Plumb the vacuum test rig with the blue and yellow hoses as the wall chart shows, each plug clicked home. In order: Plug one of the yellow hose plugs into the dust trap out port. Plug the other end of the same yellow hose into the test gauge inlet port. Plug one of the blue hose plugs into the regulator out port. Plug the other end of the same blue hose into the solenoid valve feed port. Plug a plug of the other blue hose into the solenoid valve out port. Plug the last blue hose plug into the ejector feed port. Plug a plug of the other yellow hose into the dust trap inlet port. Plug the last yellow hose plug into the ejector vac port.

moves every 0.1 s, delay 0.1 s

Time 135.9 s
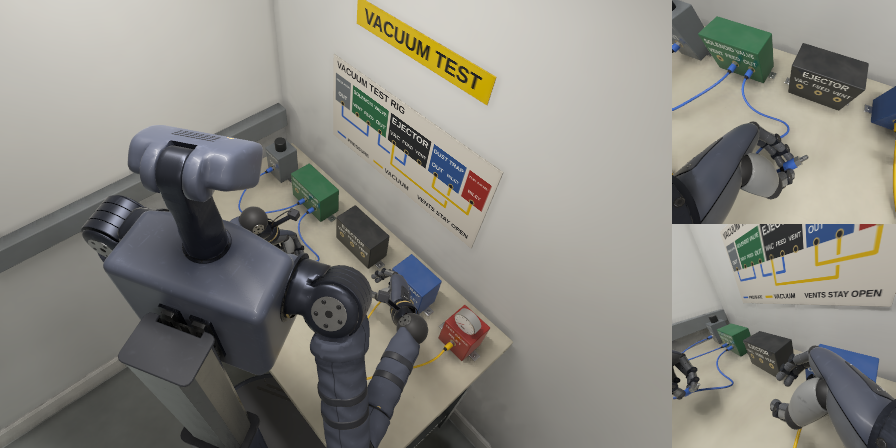C553 R527780411440567544550487586026t515526624i524568625m506567625r490540566l478539560e508750298 L476787434540577450486451414008t515464623i523440626m506442624r490458556l478458551e386764399

L515506508490486507500e516495528
L514506507490486507500e516493527
L513506507490486507500e515492526
L511506507490486508500e515491525
L510507506490487508500e515490524
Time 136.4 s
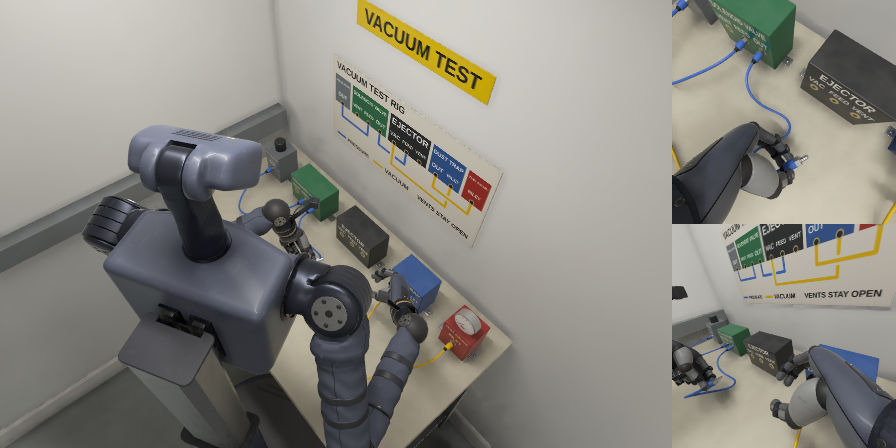C553 R527780411440567544550487586026t515526624i524568625m506567625r490540566l478539560e508750298 L484790437544572447516436425008t515464623i523440626m506442624r490458556l478458551e394760414

L509507505490487508500e514489523
L508507505490487508500e513488523
L507506504490487508500e513488522
L505505504490488508500e512488519
L503503503494493505500e508492512
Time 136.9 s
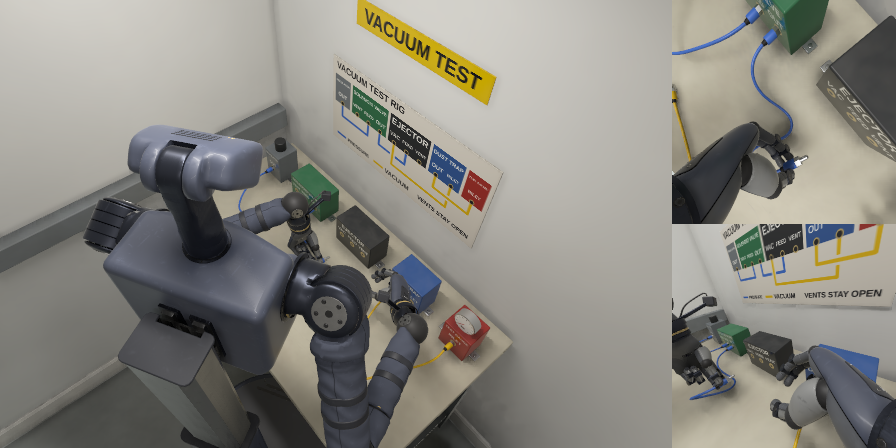C553 R527780411440567544550487586026t515526624i524568625m506567625r490540566l478539560e508750298 L489794440547569445543428446008t515464623i523440626m506442624r490458556l478458551e402754426

L501501501
hold
L499500500500500500500
hold
L500500500
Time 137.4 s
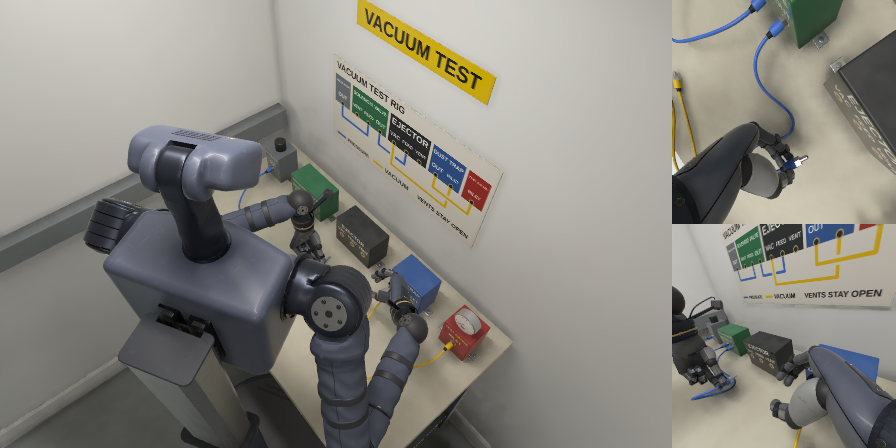C553 R527780411440567544550487586026t515526624i524568625m506567625r490540566l478539560e508750298 L490795441547568444550427453008t515464623i523440626m506442624r490458556l478458551e404752429

hold
hold
hold
L512504510502499498500e507492510
L525507520503498497500e516488515
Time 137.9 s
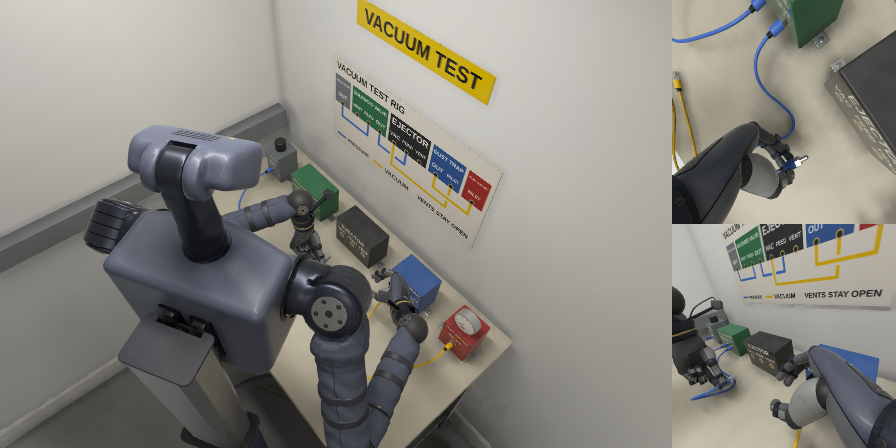C553 R527780411440567544550487586026t515526624i524568625m506567625r490540566l478539560e508750298 L490795441547568444549427453008t515464623i523440626m506442624r490458556l478458551e404752429

L530509524503497497500e523489511
L529508523503497497500
L522504518503498498500
L514501512
L508500508
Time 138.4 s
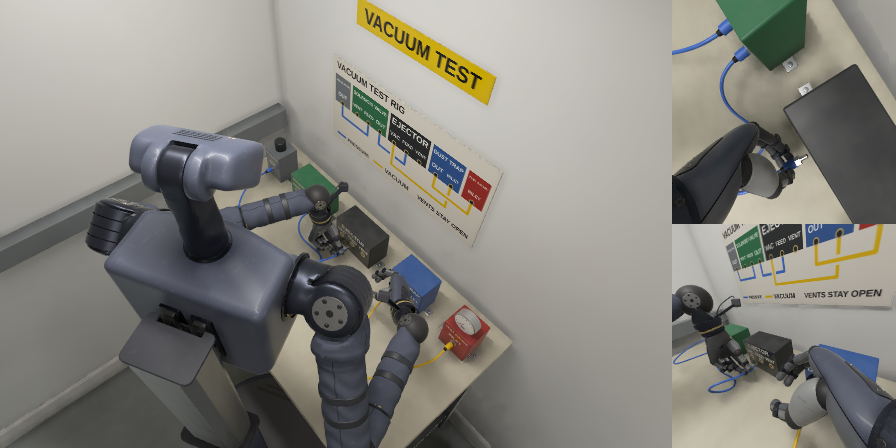C553 R527780411440567544550487586026t515526624i524568625m506567625r490540566l478539560e508750298 L505799452553569450548427451008t515464623i523440626m506442624r490458556l478458551e415747434

L506500505
L505500504
L505499504
L505499504500499500500
L506499504
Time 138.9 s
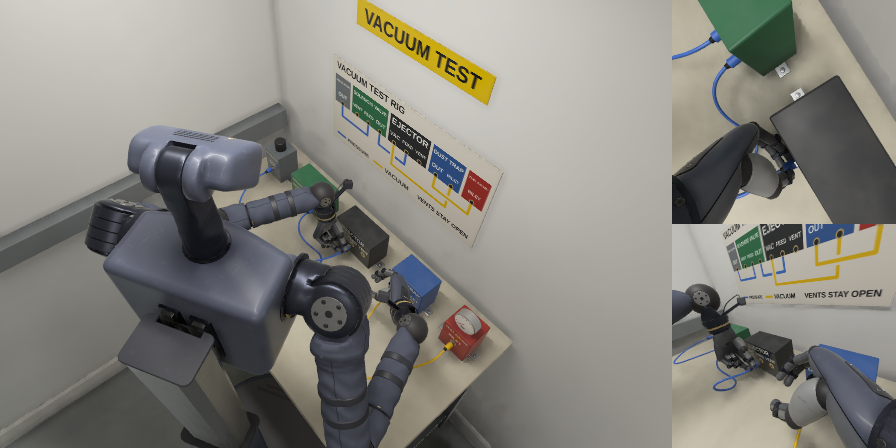C553 R527780411440567544550487586026t515526624i524568625m506567625r490540566l478539560e508750298 L508799455553569450548427451008t515464623i523441626m506442624r490458556l478458551e420745435

L506499505
L507499505e505492506
L508498506e505490508
L508497507500499499500e506491507
L509497506e506493507
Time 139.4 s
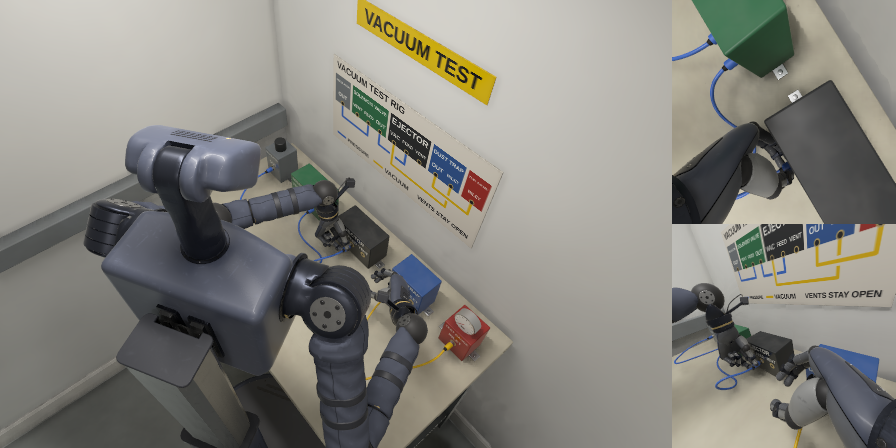C553 R527780411441567544550487586026t515526624i524568625m506567625r490540566l478539560e508749298 L509799456552569450549427452008t514464623i523441626m506442624r490458556l478458551e422742437

L511498507e507492507
L511497508501500499500e507491506
L510497506e506492505
R502501501 L510497506501499499500
hold
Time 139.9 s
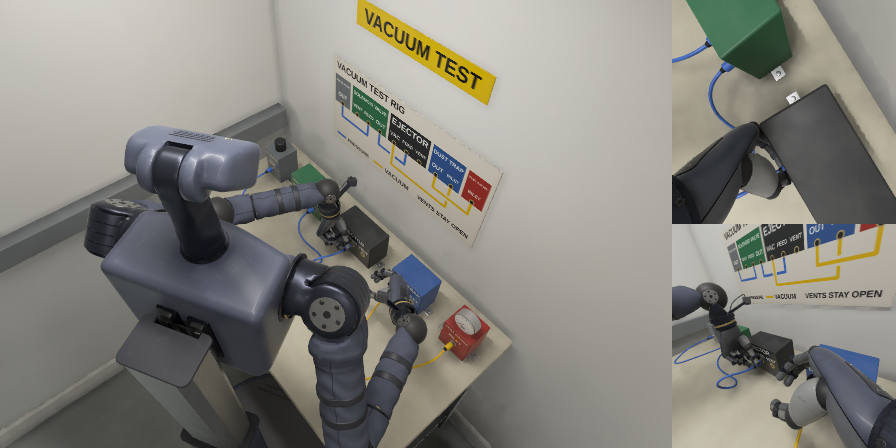C553 R527780411441567545550487586026t515526624i524568625m506567625r490540566l478539560e508750298 L510799457552569449550428453008t512464623i523440626m505441624r490458556l478458551e423739439

hold
hold
L505498503501500499500
L500499500501500500500
L499500499500500500500
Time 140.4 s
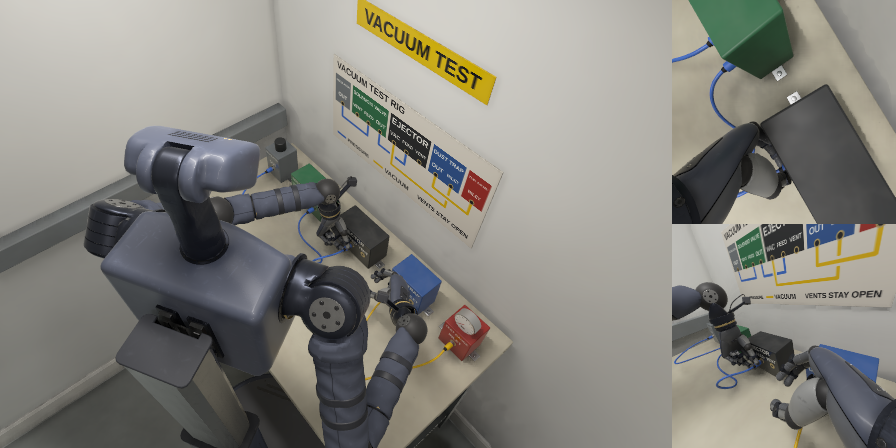C553 R527780411441567545550487586026t515526624i524568625m506567625r490540566l478539560e508750298 L510799456552569450551428453008t513463623i523440626m506441624r490458556l478458551e423739440

L498500498
hold
L498500499t503481493i498511496m500508497r500499499
Lt503479492i498512495m500509496
Lt503478491i498513495m499510496r500499500
hold
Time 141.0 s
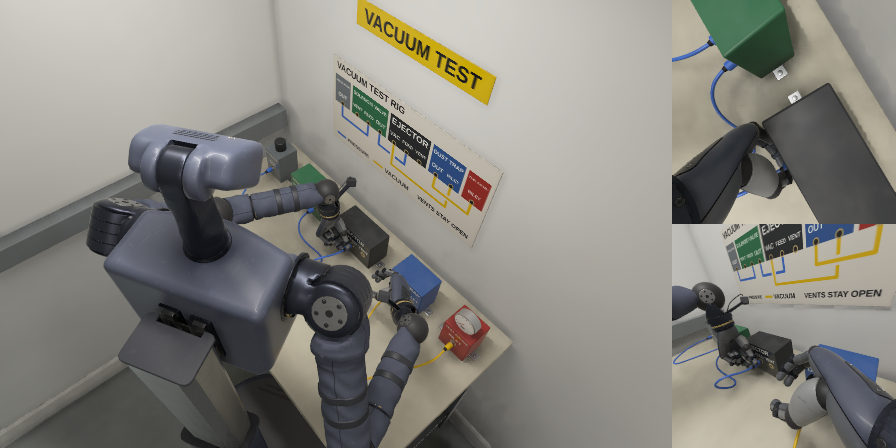C553 R528780411440567544550487586026t515526624i524568625m506567625r490540566l478539560e508750298 L509799456552569450551428453008t514464623i524441625m506442624r490457556l478458551e422740440

L499500499t502485495i499508497m499505498r500501502l500501501
L499500499t501499499i499499499m500497500r500502506l501502505
Lt501509501i500493500m501491501r500501506l501503506
Lt501510501i500492500m501491501r500501504l501502506
Lt500510501r500500502l500501504
Lt500504500i500498500m500498500r500500502l500500502
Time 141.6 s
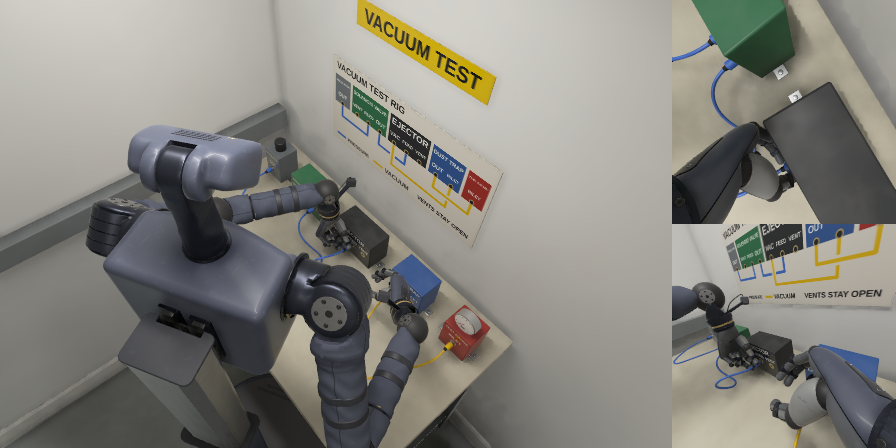C553 R527780411440567544550487586026t515526624i524568625m506567625r490540566l478539560e508750298 L509799456552569450551428453021t515470624i524435625m506434625r490459562l479461557e422740440

Lr500500502l500500502
Lt500499500r500500502
hold
L499499501r500501501
L495493503r500501501
L489486505
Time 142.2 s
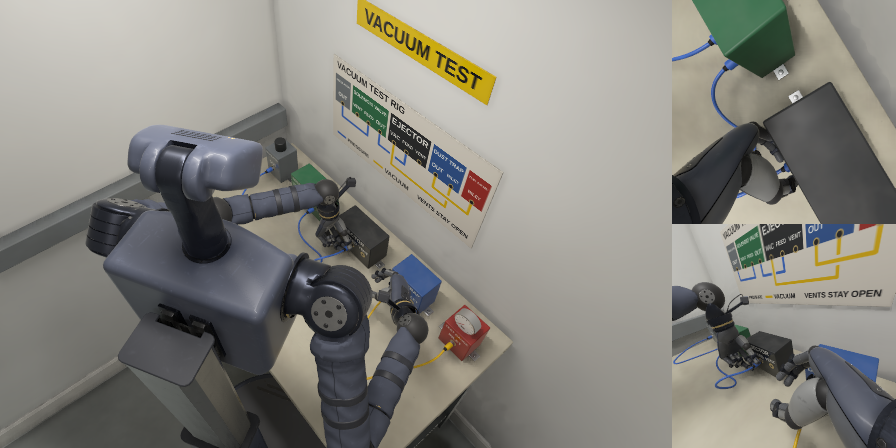C553 R527780411440567544550487586026t515526624i524568625m506567625r490540566l478539560e508750298 L509799456552569450551428453027t515474624i524433625m506433625r490459565l478461560e421740440

L482480502500503500500
L476478497500507500500
L472477490500510500500
L471478484500512500500
L472479481500513500500e473498507
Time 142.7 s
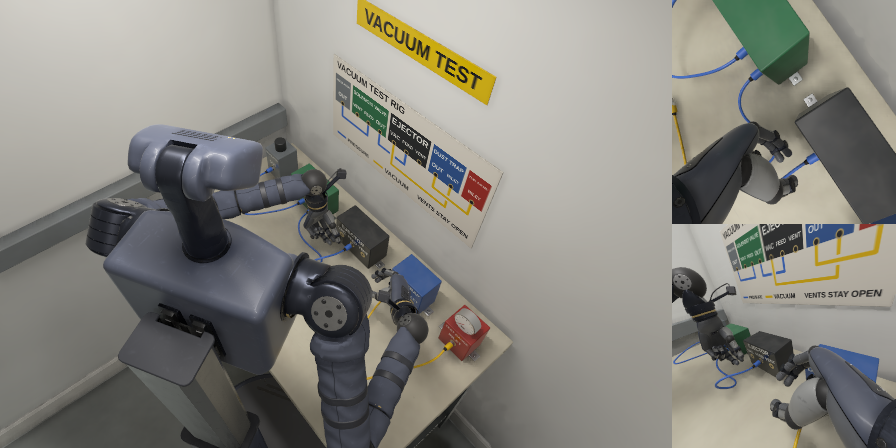C553 R527780411440567544550487586026t515526624i524568625m506567625r490540566l478539560e508750298 L498788455547570446547428448026t515474624i524433625m506433625r490460566l478461560e410740443

L476483481499512500500e478497506
L486490488499508500500
hold
hold
hold
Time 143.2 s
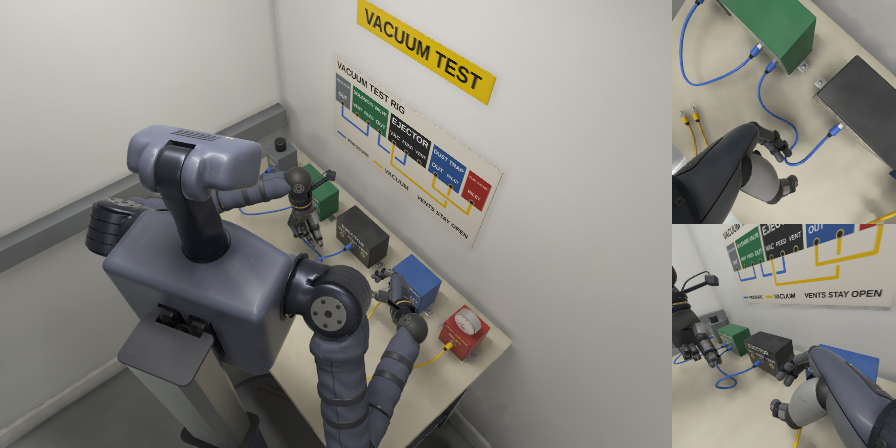C553 R527780411440567544550487586026t515526624i524568625m506567625r490540566l478539560e508750298 L488781448538570439537428441026t515474624i524433625m506433625r490460566l478461560e401739445

hold
hold
hold
L500499498499501499500
L501498496497503497500e498504496
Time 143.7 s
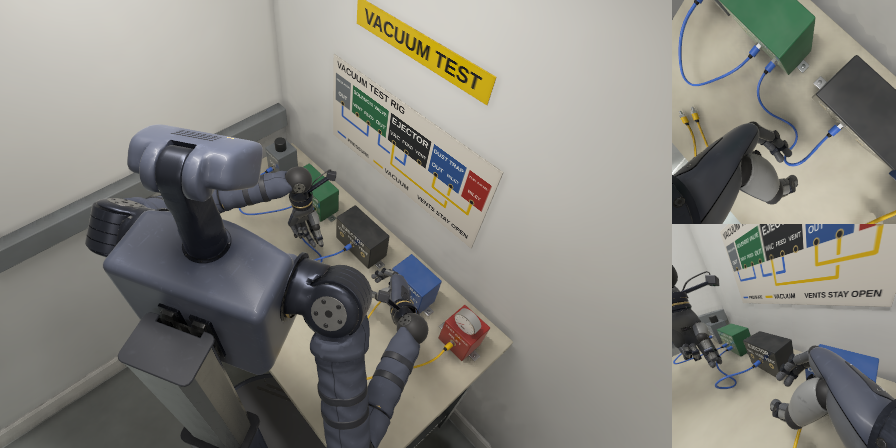C553 R527780411440567544550487586026t515526624i524568625m506567625r490540566l478539560e508750298 L488781448538569439538428442026t515474624i524433625m506433625r490460566l478461560e401739445

L500498494496506494500e496508493
L500497491494508491500e494511490
L499495491493509489500e493513487
L498493491493511486500e491514484
L496492491494512483500e489516481
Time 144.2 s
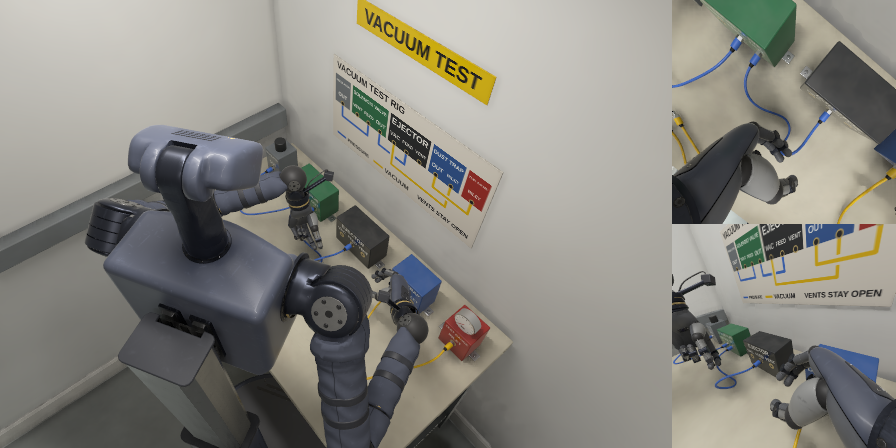C553 R527780411440567544550487586026t515526624i524568625m506567625r490540566l478539560e508750298 L488779444538559429521419445026t515474624i524433625m506433625r490460566l478461560e399744441

L494492493495512480500e487517478
L490492495496512478500e486518475
L485492498498512476500e484518473
L480493502501510475500e483517470
L476494505504508474500e482516467
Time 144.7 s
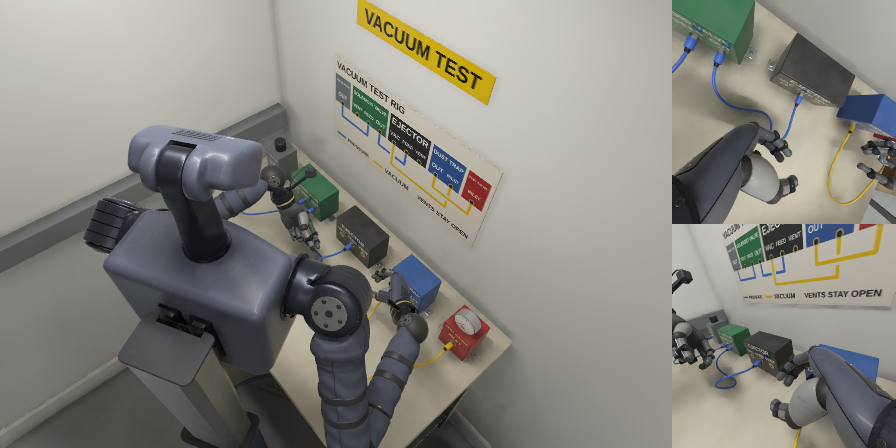C553 R527780411440567544550487586026t515526624i524568625m506567625r490540566l478539560e508750298 L484774440538537416477415452026t515474624i524433625m506433625r490460566l478461560e391753429

L471497507507506474500e481514465
L466500508511505475500e480512464
L461502509514503477500e479510464
L457504510516500480500e479507463
L454506510519499483500e479505464
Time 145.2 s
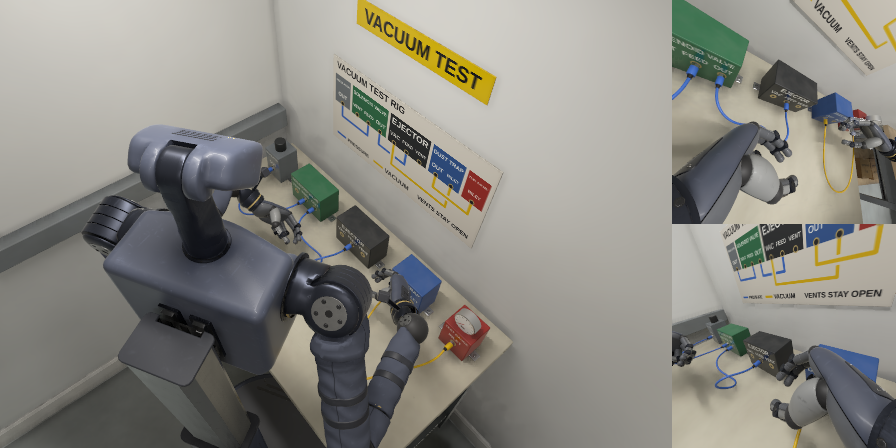C553 R527780411440567544550487586026t515526624i524568625m506567625r490540566l478539560e508750298 L468772444545532417437444445026t515474624i524433625m506433625r490460566l478461560e380760410

L453507509521498486500e480502465
L452508507521498489500e482500466
L453507505520497492500e483498468
L455507504520497494500e484497471
L458506503519497497500e485496474
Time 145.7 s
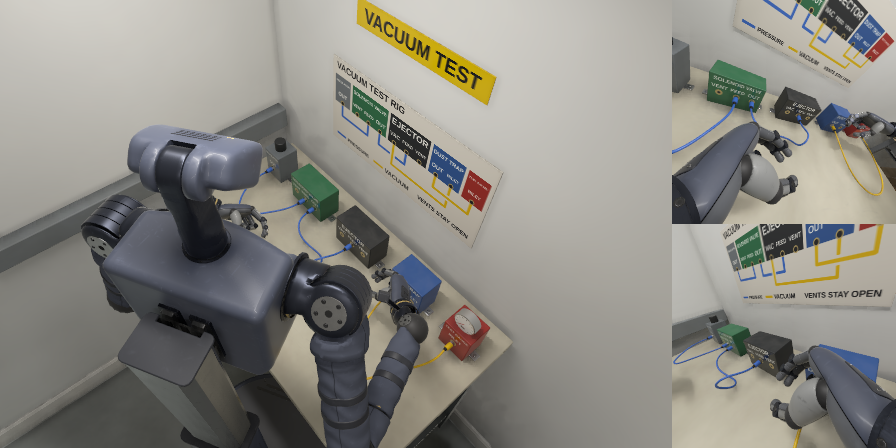C553 R527780411440567544550487586026t515526624i524568625m506567625r490540566l478539560e508750298 L442777450558548434431485429026t515474624i524433625m506433625r490460566l478461560e370761391

L461505502517498499500e487495478
L467503501515498500500e489495482
L473502500512499501500e492495485
L480502500509499501500e494496489
L487502500506499501500e496498493
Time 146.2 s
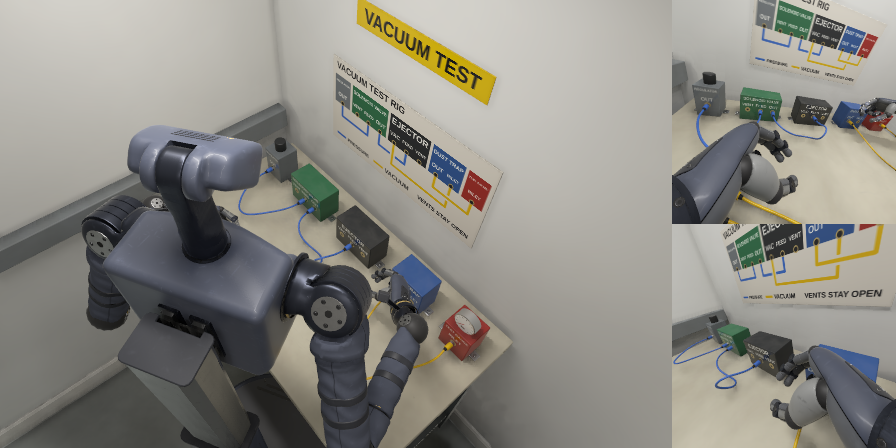C553 R527780411440567544550487586026t515526624i524568625m506567625r490540566l478539560e508750298 L423779452562564454434509425026t515474624i524433625m506433625r490460566l478461560e363758380

L494501500
L498500500
hold
hold
B500500498
B500500491
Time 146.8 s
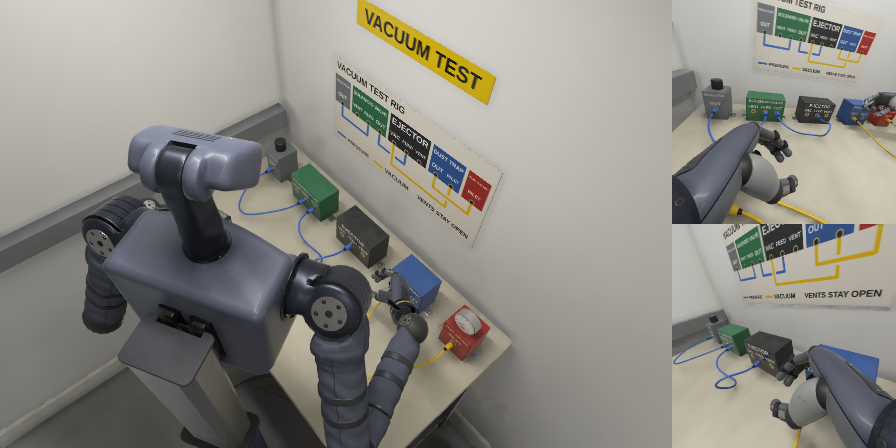C553 R527780411440567544550487586026t515526624i524568625m506567625r490540566l478539560e508750298 L419780452561567458435513425026t515474624i524433625m506433625r490460566l478461560e362758378

B500500479
B500500466
L501500500 B500500455
R501500499 B500500446
L501500500500501500500 B500500438
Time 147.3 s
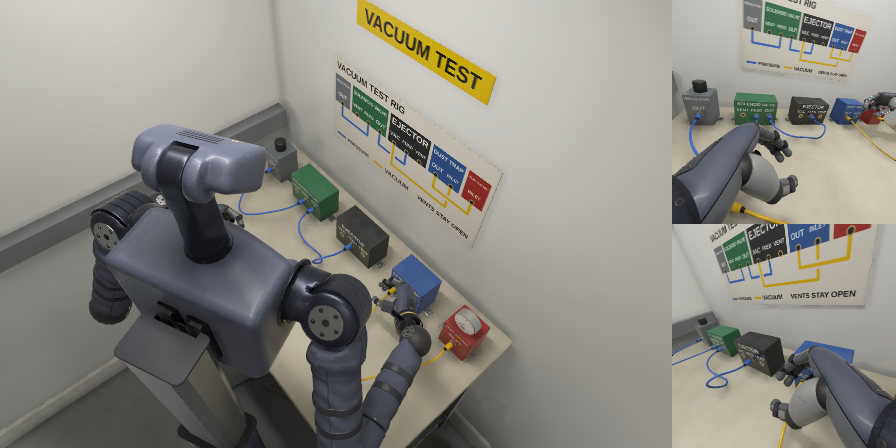C553 R532780405444567549556487582026t515526624i524568625m506567625r490540566l478539560e503750292 L427780453558567453430513430026t515474624i524433625m506433625r490460566l478461560e365758385

B500500432
B500500427
B500500423
B500500422
R500500499 B500500423
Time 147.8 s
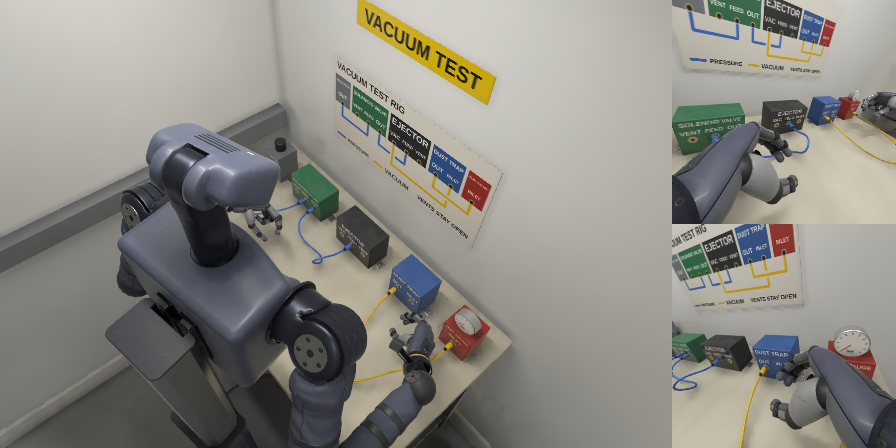C553 R544780377460567562576487563026t515526624i524568625m506567625r490540566l478539560e486750279 L456780454542567439413513453026t515474624i524433625m506433625r490460566l478461560e377758404

B500500426
B500500430
L500500500 B500500436
B500500444
R500500501 B500500453
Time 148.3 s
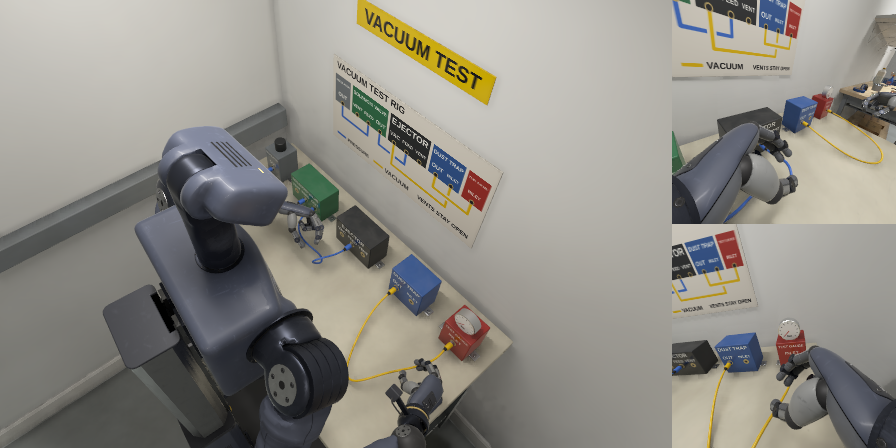C553 R547780349478567571591487540026t515526624i524568625m506567625r490540566l478539560e465750269 L484780446524567430403513479026t515474624i524433625m506433625r490460566l478461560e394758420

B500500463
B500500475
L499500500 B500500487
R500499501 L498500501 B496500496
B487500500
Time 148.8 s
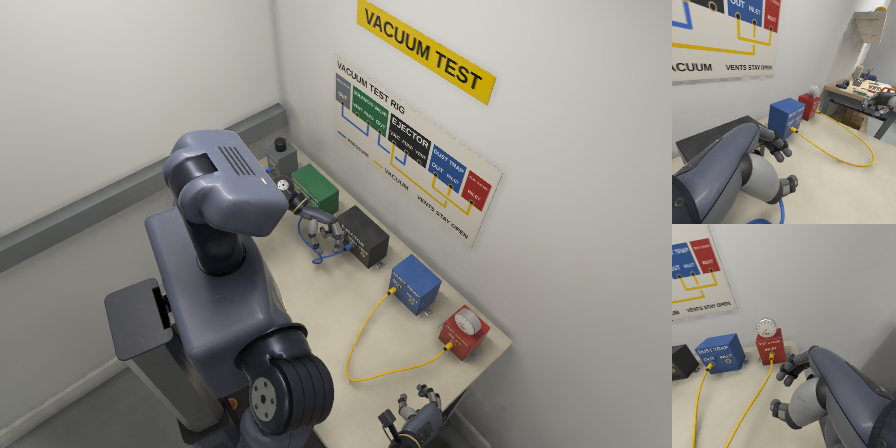C553 R547780336487567573595487529026t515526624i524568625m506567625r490540566l478539560e455750267 L496780440515567427401513491026t515474624i524433625m506433625r490460566l478461560e403758426

B473500501
L497498498 B460500500
L496497497501499499500 B450500500
R496499498 B444500500
B440500500
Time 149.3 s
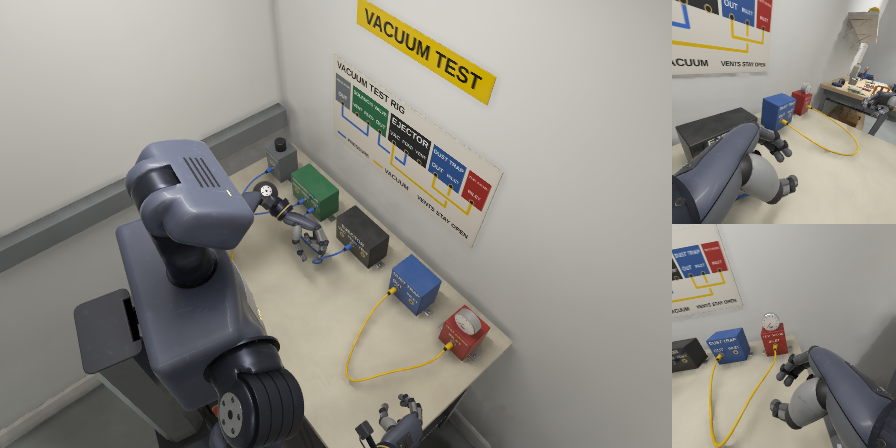C553 R535780331487567573595488529026t515526624i524568625m506567625r490540566l478539560e441750260 L484780435515567427401512491026t515474624i524433625m506433625r490460566l478461560e388758418

B440500500
B444500500
L500500500 B451500500
B461500500
B473500500
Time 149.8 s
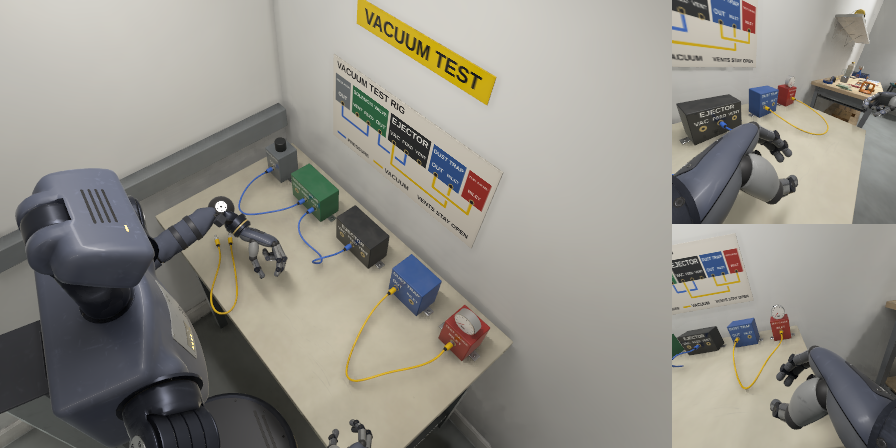C553 R504780315487567573595487529026t515526624i524568625m506567625r490540566l478539560e413750247 L453780419517567428401513490026t515474624i524433625m506433625r490460566l478461560e361758404

B487500500
B497500504
B501500512
B501500522
R499499500500499500500 L498500500 B501500531
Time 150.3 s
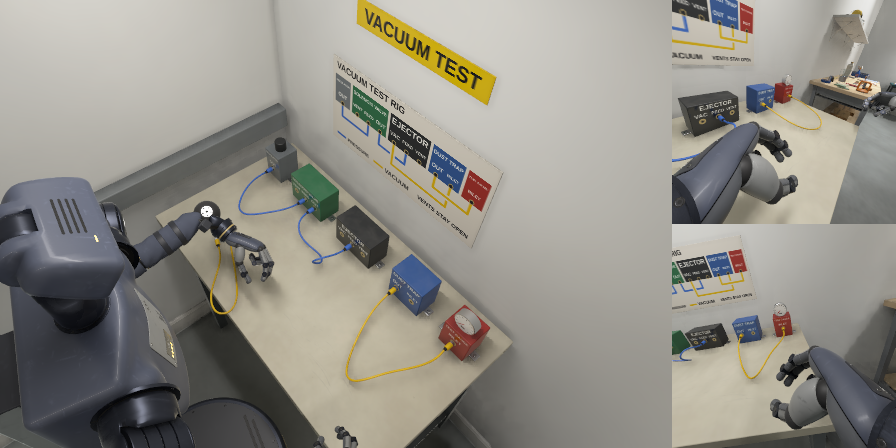C553 R499780314486567573595487530026t515526624i524568625m506567625r490540566l478539560e408750244 L446780417517567428402513488026t515474624i524433625m506433625r490460566l478461560e353758400

B500500539
B500500547
B500500554
R501500501 L500500501 B500500561
R500500501 B500500567
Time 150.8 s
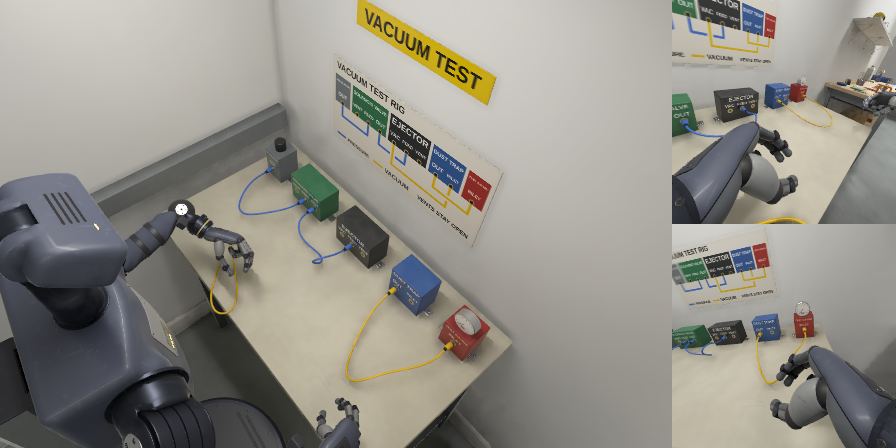C553 R499780330474567570588487545026t515526624i524568625m506567625r490540566l478539560e421750247 L431780424528567431404513473026t515474624i524433625m506433625r490460566l478461560e342758393

R499500501 B500500572
B500500576
B500500579
B500500580
B500500581
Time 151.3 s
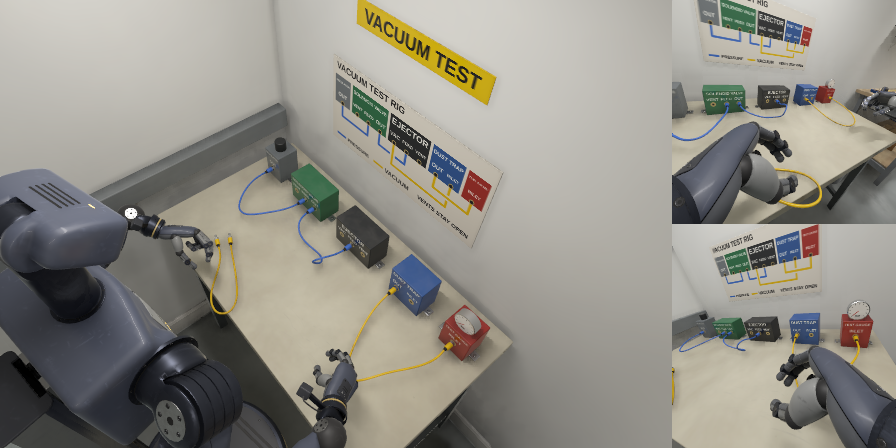C553 R494780359456567560573487567026t515526624i524568625m506567625r490540566l478539560e442750257 L402780430546567442415513448026t515474624i524433625m506433625r490460566l478461560e326758377

B500500582
B500500581
B500500578
B500500574
B500500570
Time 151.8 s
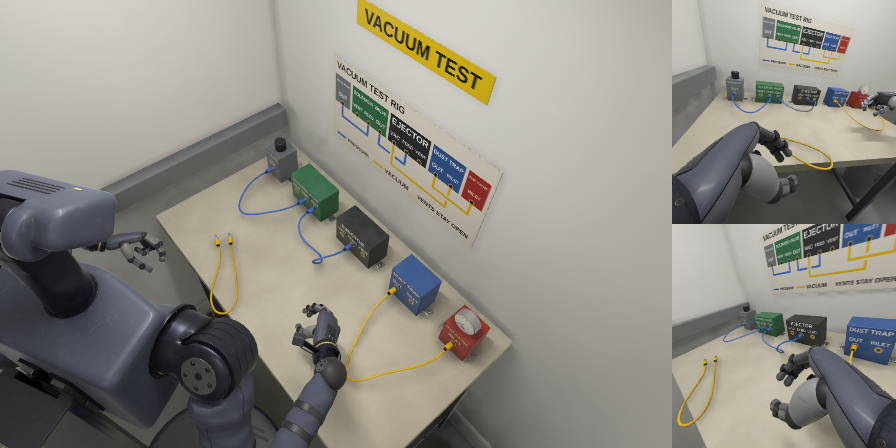C553 R479780387440567544549487586026t515526624i524568625m506567625r490540566l478539560e460750274 L370780428561567458435513425026t515474624i524433625m506433625r490460566l478461560e313758354

B500500565
B500500558
B500500551
B500500543
R501500499 L501500500 B500500535
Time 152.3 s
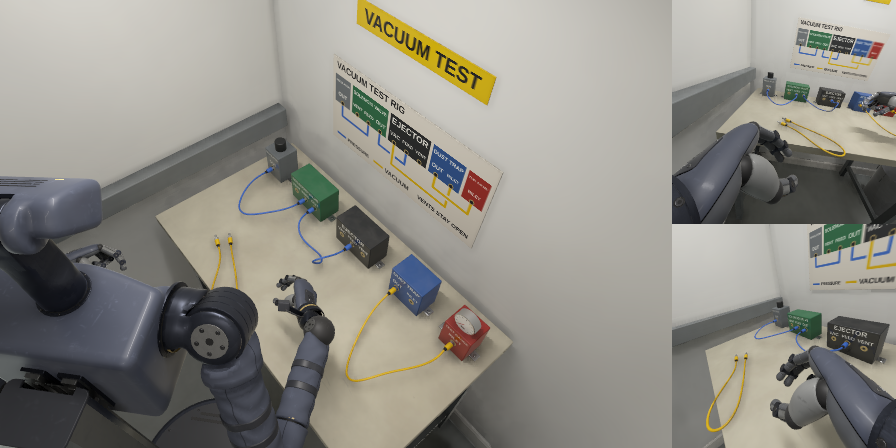C553 R462780405432567529528487595026t515526624i524568625m506567625r490540566l478539560e470750291 L347780419569567474454513412026t515474624i524433625m506433625r490460566l478461560e309758334

B500500526
B500500517
L501500501 B500500508
R501500500
hold
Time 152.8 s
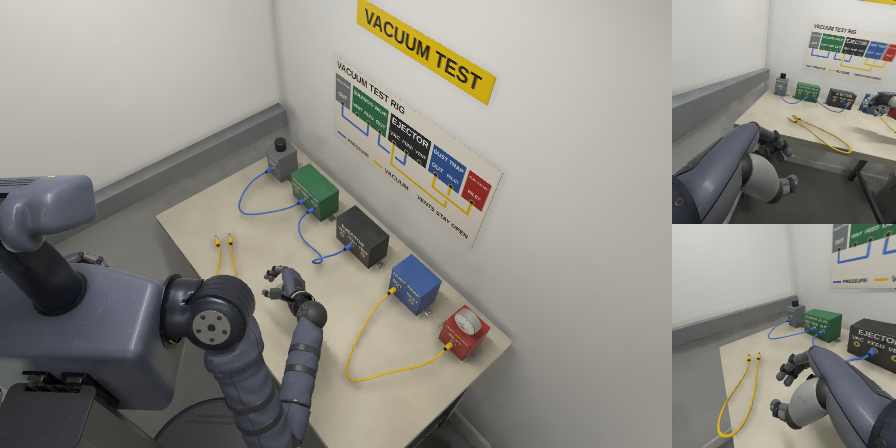C553 R455780411429567523519487597026t515526624i524568625m506567625r490540566l478539560e473750298 L339780415571567480462513408026t515474624i524433625m506433625r490460566l478461560e309758326

hold
hold
Re507497499
Re526488497
Re541480498
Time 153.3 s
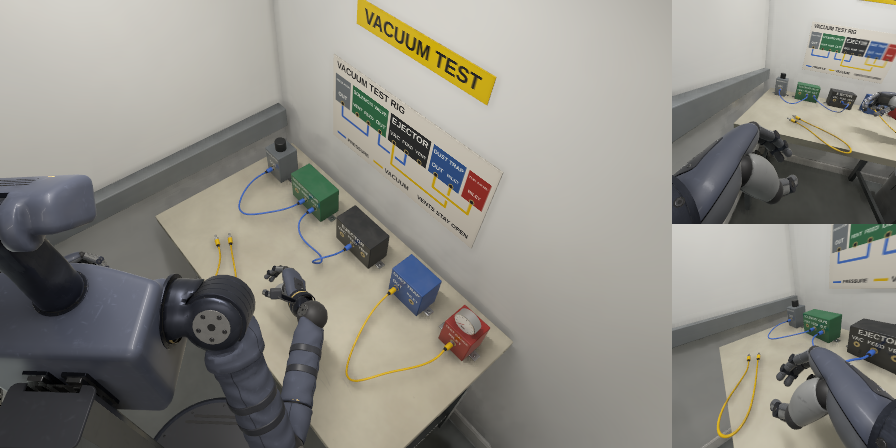C553 R455780411429567523519487597026t515526624i524568625m506567625r490540566l478539560e474749298 L339780415571567480462513408026t515474624i524433625m506433625r490460566l478461560e309758327

Re546476501
Re545475504
Re544474508
Re541473512
Re538473516
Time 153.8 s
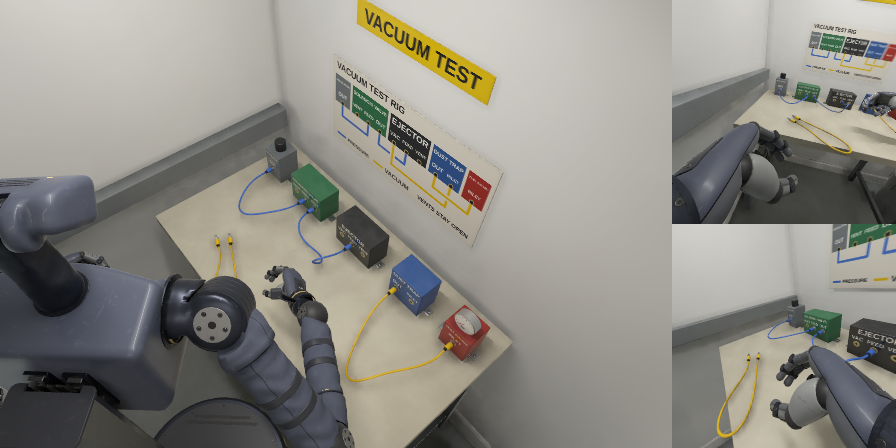C553 R455780411429567523519487597026t515526624i524568625m506567625r490540566l478539560e498737299 L340780415571567480462513408026t515474624i524433625m506433625r490460566l478461560e309758327

Re534474518
Re528478518
Re522482516
Re516486513
Re511489511
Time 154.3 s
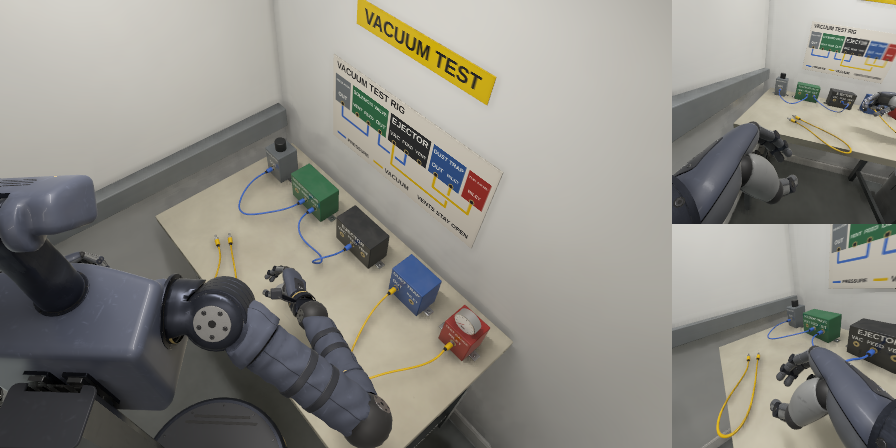C553 R455780411429567523519487597026t515526624i524568625m506567625r490540566l478539560e514724307 L340780415571567480462513408026t515474624i524433625m506433625r490460566l478461560e309758327

Re508492509
hold
Re505495505
hold
Re504496505
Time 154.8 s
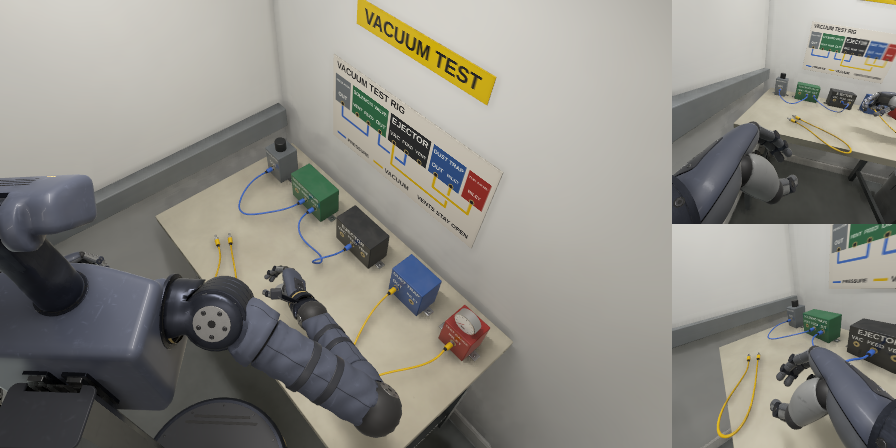C553 R455780411429567523519487597026t515526624i524568625m506567625r490540566l478539560e519720311 L340780415571567480462513408026t515474624i524433625m506433625r490460566l478461560e309758327

hold
hold
Re502498503
hold
hold
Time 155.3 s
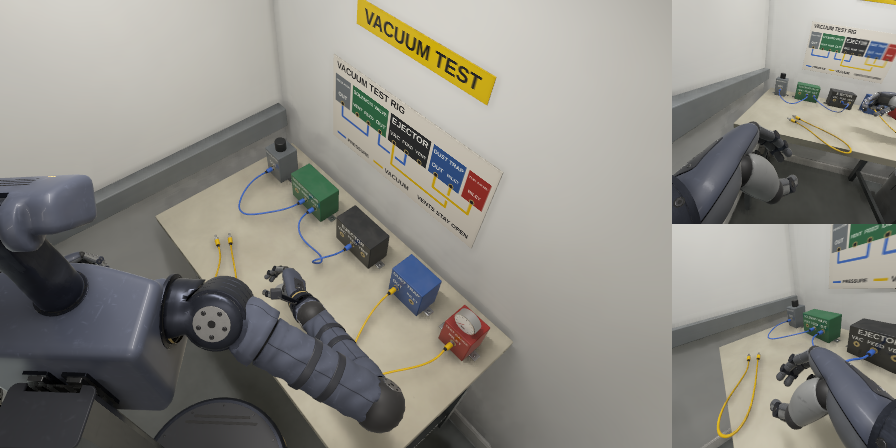C553 R455780411429567523519487597026t515526624i524568625m506567625r490540566l478539560e520718313 L340780415571567480462513408026t515474624i524433625m506433625r490460566l478461560e309758327

Re503497503
hold
R498500502499501500500
R494501507495506497500e497508505
R489501513492511494500e493518508
